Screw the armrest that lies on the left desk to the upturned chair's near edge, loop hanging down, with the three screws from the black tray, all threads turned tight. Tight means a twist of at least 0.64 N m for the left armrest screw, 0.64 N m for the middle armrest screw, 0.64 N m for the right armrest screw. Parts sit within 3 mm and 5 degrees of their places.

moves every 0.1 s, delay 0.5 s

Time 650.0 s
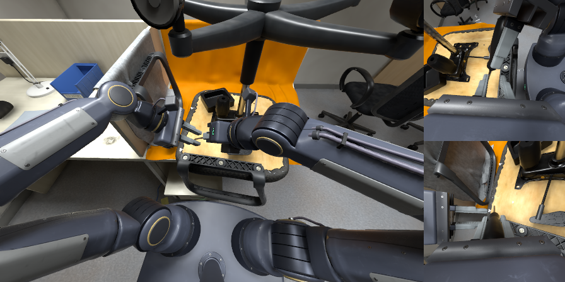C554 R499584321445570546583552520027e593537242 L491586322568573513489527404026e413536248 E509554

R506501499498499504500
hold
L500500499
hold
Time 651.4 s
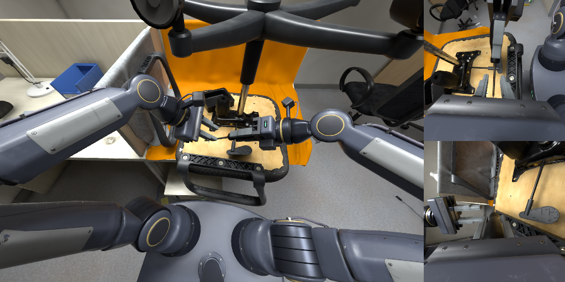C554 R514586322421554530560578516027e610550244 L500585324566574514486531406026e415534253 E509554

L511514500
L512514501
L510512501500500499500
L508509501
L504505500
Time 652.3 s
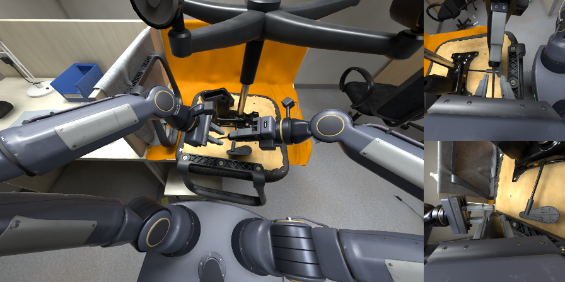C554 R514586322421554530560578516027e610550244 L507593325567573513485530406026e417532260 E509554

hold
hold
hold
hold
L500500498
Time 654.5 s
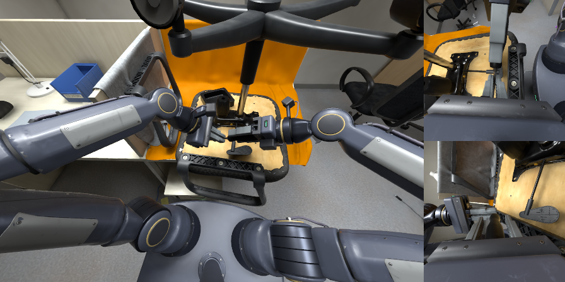C554 R516585321421554529560579516048e611551242 L507593325567573513485531406005e417532260 E509554

R521498496480515506500 L493505504501501505500
R515509500472521508500 L487510508502502509500
R513513502468523509500 L480514512502502513500
R512513503468525510500 L476517515502503517500
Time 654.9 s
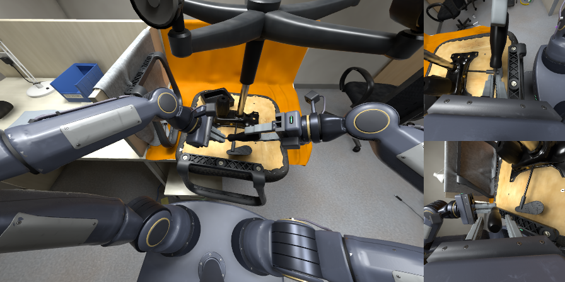C554 R529576317421554530560579515048e616559233 L507593325567573513485531406005e417532260 E509554

R513514502468526510500e483487489 L474519517502504519500
R513514502469526510500 L474520517502504519500
R513514502469526511500 L473520517502504519500
R512513502470526510500 L474518516501504518500
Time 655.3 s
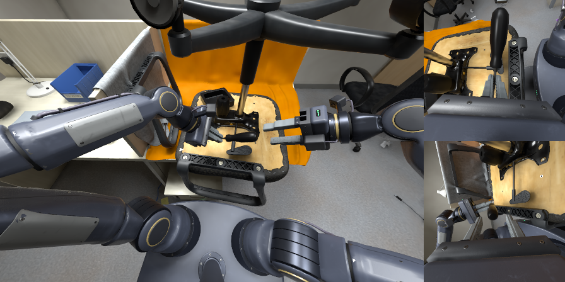C554 R538576315424557531551582476060e611556226 L503596327559580513480531407005e419531263 E509554

R512513502469527510500 L477517514501504516500
R512513502471526510500e484488499 L484517510501502511500
R512513502472526510500e487490500 L491518505500501506500
R510510501477522509500 L497517501
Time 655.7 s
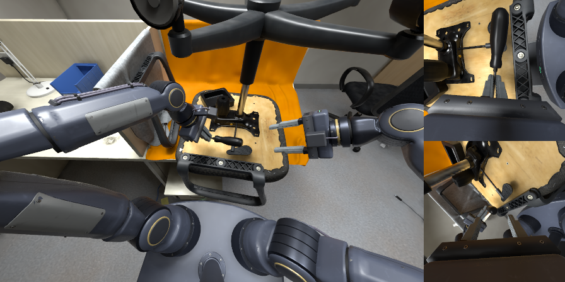C554 R544582316427560532519564425060e603550221 L492605335535593513466525409005e422530271 E509554

R507508500483516506500 L499513499
R504504500490510504500 L500507499
R502501500 L500502499
hold
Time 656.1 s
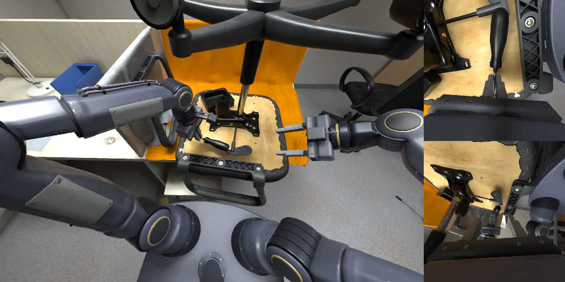C554 R549588318430563533476523406060e595544220 L483613341516598513457518411005e426530278 E509554

hold
hold
hold
hold
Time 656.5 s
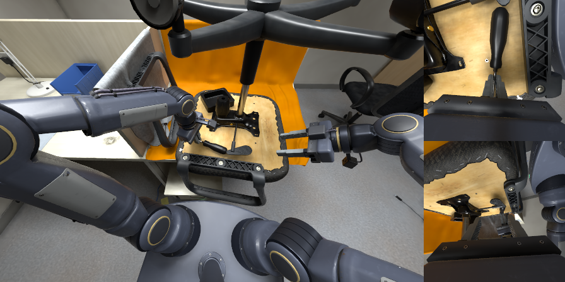C554 R552591318431564534455499411060e592542221 L483618341515598512457518411005e426530280 E509554

hold
hold
L500498499500500500519
hold
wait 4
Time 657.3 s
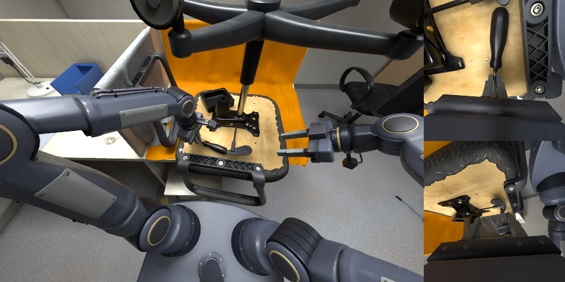C554 R552591318431564534455500410060e592542221 L483618341515598512457518411005e426530280 E509554

L498495499
L497485498
L497476496500499499500
L496471495500498497500
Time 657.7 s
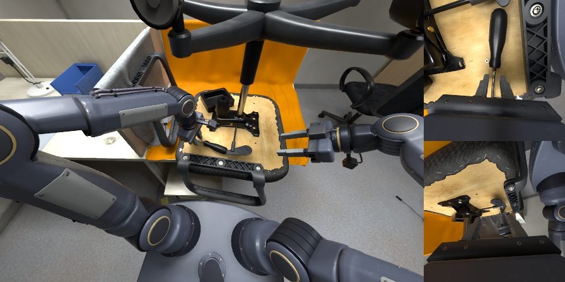C554 R552591318431564534455500410060e592542221 L483618341515598512457518411024e426530280 E509554

L497473495500493492536
L499479496500487485500
L501484496498483480500
L502486496496481477500
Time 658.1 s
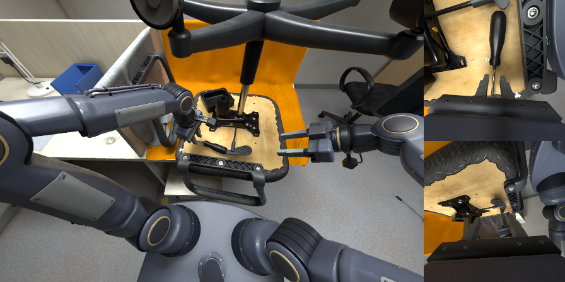C554 R552591318431564534455500410060e592542221 L482612340515598512458518411024e425530276 E509554

L502487496495481476500
L502486495494482476500
L502486495492484476500
L502486496491485476500
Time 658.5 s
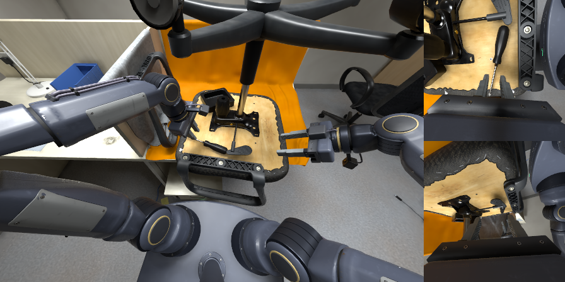C554 R552591318431564534456500410060e592542221 L482603338532593515478523405031e420531266 E509554

L501488497492488479500
L501491497493491484500
L501494498496495491500
hold
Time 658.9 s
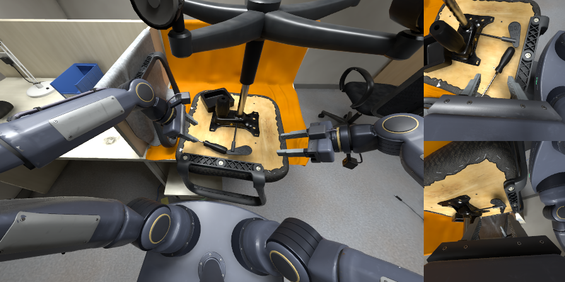C554 R552591318431564534455500410060e592542221 L483597336559578520512516402060e418532255 E509554

hold
L500500500500500500500
hold
L499499499
